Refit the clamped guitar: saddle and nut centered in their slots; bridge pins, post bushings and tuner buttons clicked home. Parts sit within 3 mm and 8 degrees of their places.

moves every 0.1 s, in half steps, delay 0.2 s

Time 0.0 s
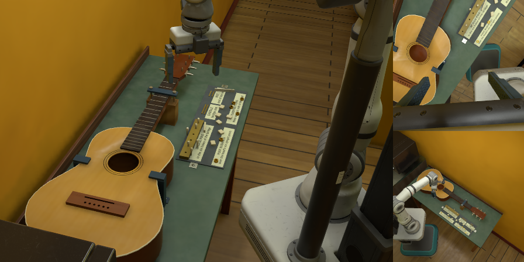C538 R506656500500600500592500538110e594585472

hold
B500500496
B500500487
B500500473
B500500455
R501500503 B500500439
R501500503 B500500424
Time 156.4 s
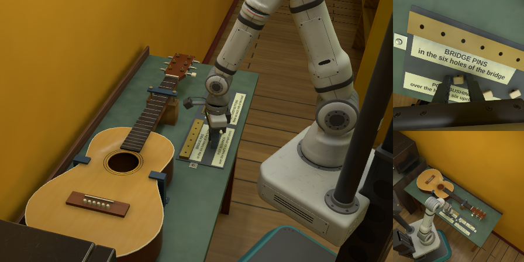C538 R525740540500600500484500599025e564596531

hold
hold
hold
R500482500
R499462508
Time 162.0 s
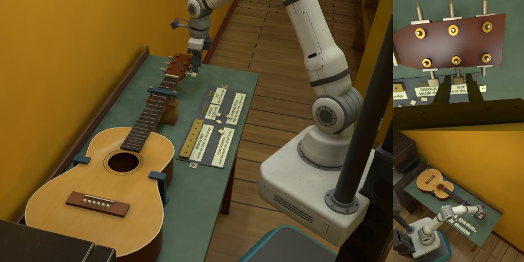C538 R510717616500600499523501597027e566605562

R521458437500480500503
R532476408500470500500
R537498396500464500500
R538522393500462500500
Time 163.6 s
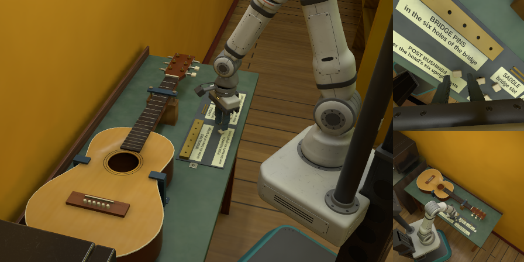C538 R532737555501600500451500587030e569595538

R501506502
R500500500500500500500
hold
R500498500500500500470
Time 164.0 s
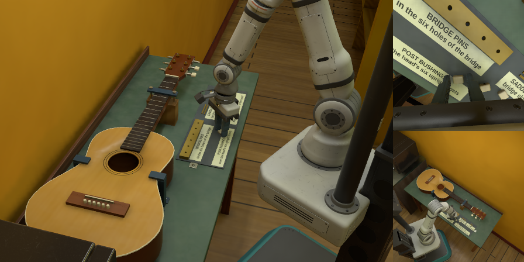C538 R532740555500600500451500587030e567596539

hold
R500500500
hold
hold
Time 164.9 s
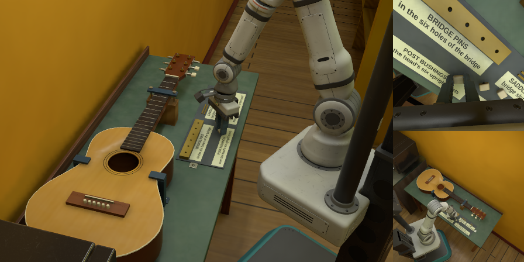C538 R532736555500600500451500587019e571594538

R438434560500524500500
R433434564500524500500
R434436565500524500500
R433436566500526500500
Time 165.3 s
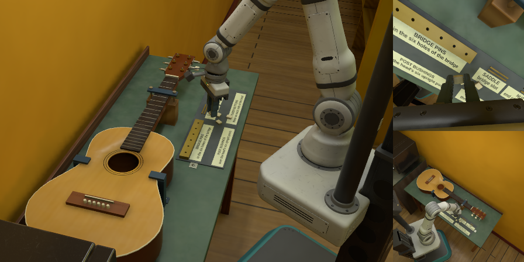C538 R520723566500600499464501593019e574593538

R431440568502526499500
R428444567502526499500
R426458571500526500500
R422470575501526502500
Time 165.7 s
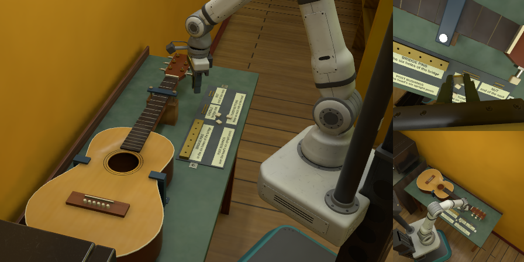C538 R506711579501600500481501598019e570595542

R419486578501524502500
R419496578500524500500
R420502579500524500500
R420502579501526502500
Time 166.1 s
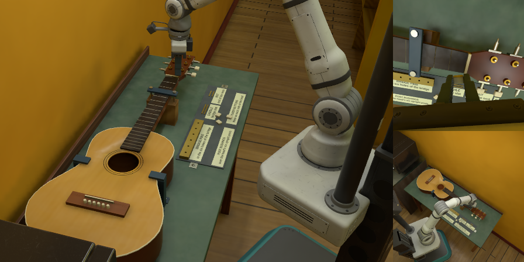C538 R490707595501600499499501600019e559604551

R420508576501526502500
R430518569501526502500
R454530545501520502500
R479534519501514502500
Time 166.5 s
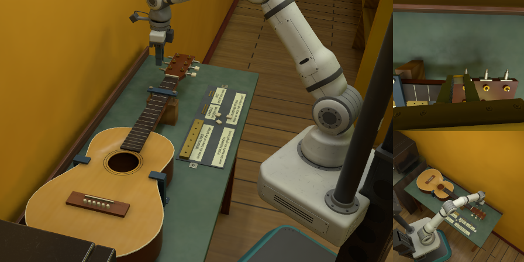C538 R474709610501600499517501599019e547618562

R495522504
hold
R500502500500500500500
R500500497
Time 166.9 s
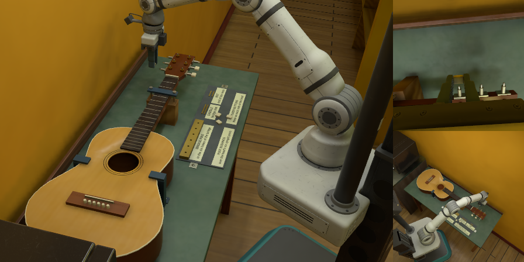C538 R471714613500600499523500597019e544622564

hold
R508508497
R515516496
R516516495
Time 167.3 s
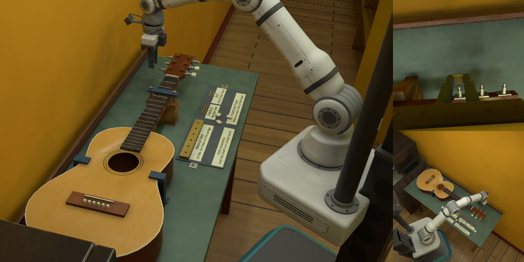C538 R472715613500600499523500597019e544622564

R516508495
R518502496
R518500496
R512500496
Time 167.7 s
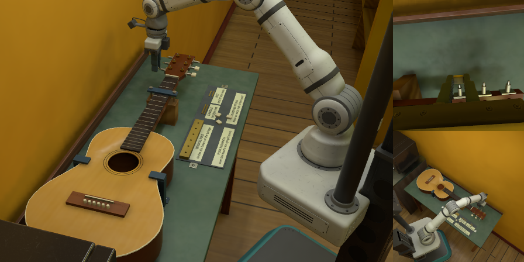C538 R475717612500600500523500597019e546620564

hold
R502500499
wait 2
R506500498
R512500496
R516500495
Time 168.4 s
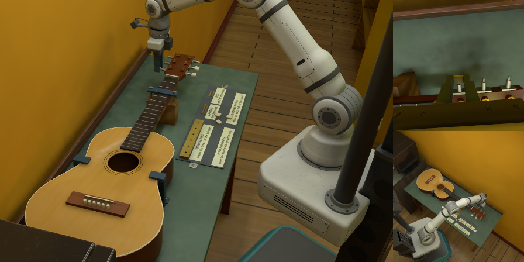C538 R476717612500600500523500597019e547619563

R521500494
hold
hold
R513500494
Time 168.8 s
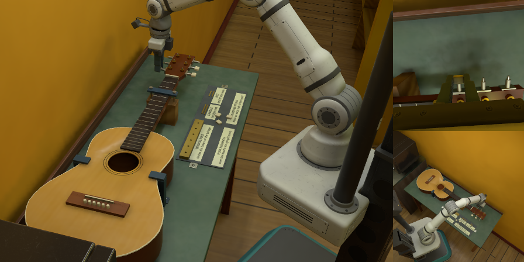C538 R476717612498600501523500597019e548617563

R508500497
R503500498
R499500498
R497500500
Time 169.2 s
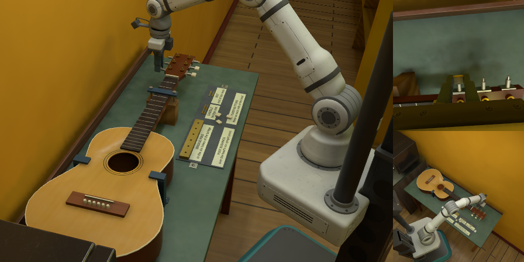C538 R476717612499600500523500597019e547619563

hold
hold
R497500500500500500510
R497500500500500500508
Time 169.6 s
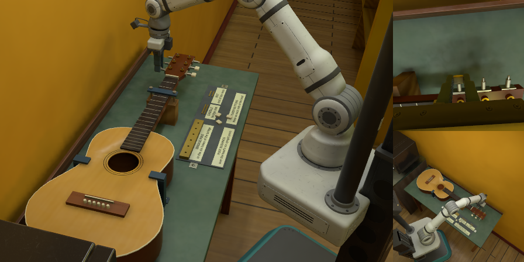C538 R476717612500600499524501597019e546619563

hold
hold
hold
hold
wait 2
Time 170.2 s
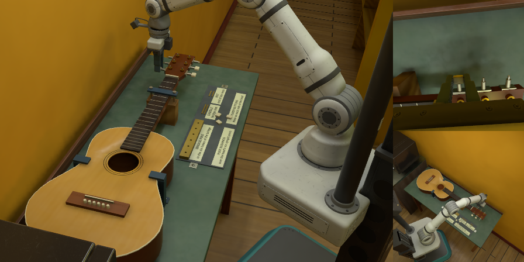C538 R476717611501600499524501597027e546620563

R500496500
R500484500
R505468496
R523456487500502500503
R544454472500506500500
